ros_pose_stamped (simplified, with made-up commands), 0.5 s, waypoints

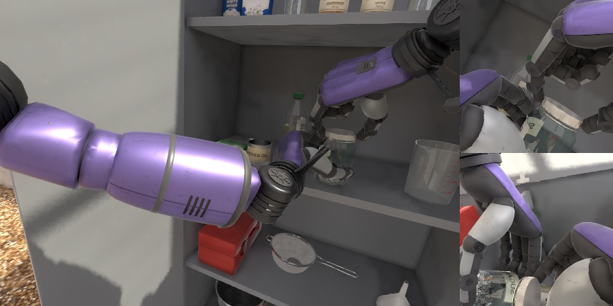R 956 -217 156, 67 1 -74, -1 100 0, 51, tips 26 26 218, 26 131 220, 11 76 130, -17 71 115, -37 69 104. L 955 -214 74, 74 -63 -24, -67 -67 -31, 92, tips 26 -25 218, 36 -147 219, 8 -139 219, -22 -137 213, -48 -141 191. Camera 217 -215 292, 87 39 -31, 42 -90 6
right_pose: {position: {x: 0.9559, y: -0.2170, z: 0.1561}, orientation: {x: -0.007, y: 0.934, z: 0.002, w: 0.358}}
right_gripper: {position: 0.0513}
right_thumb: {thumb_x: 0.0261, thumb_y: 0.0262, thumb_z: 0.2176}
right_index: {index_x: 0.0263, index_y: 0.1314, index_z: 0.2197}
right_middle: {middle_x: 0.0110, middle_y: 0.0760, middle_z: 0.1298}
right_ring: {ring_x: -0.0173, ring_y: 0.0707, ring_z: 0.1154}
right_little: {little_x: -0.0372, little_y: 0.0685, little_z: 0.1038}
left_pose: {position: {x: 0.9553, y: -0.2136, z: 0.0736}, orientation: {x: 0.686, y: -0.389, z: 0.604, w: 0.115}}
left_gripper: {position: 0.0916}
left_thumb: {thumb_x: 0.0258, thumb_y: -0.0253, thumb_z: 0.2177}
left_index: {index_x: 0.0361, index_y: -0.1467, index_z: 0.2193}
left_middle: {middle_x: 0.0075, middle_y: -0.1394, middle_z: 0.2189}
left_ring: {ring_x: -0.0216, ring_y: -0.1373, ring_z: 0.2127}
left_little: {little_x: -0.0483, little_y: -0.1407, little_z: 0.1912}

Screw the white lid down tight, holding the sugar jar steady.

right_pose: {position: {x: 0.9560, y: -0.2160, z: 0.1557}, orientation: {x: 0.105, y: 0.928, z: -0.043, w: 0.355}}
right_gripper: {position: 0.0320}
right_thumb: {thumb_x: 0.0282, thumb_y: 0.0587, thumb_z: 0.2128}
right_index: {index_x: 0.0295, index_y: 0.1002, index_z: 0.2134}
right_middle: {middle_x: 0.0110, middle_y: 0.0754, middle_z: 0.1223}
right_ring: {ring_x: -0.0173, ring_y: 0.0706, ring_z: 0.1090}
right_little: {little_x: -0.0363, little_y: 0.0697, little_z: 0.0987}
left_pose: {position: {x: 0.9551, y: -0.2137, z: 0.0733}, orientation: {x: 0.686, y: -0.390, z: 0.604, w: 0.115}}
left_gripper: {position: 0.0771}
left_thumb: {thumb_x: 0.0274, thumb_y: -0.0515, thumb_z: 0.2135}
left_index: {index_x: 0.0355, index_y: -0.1320, index_z: 0.2189}
left_middle: {middle_x: 0.0080, middle_y: -0.1284, middle_z: 0.2168}
left_ring: {ring_x: -0.0216, ring_y: -0.1371, ring_z: 0.2127}
left_little: {little_x: -0.0483, little_y: -0.1410, little_z: 0.1912}
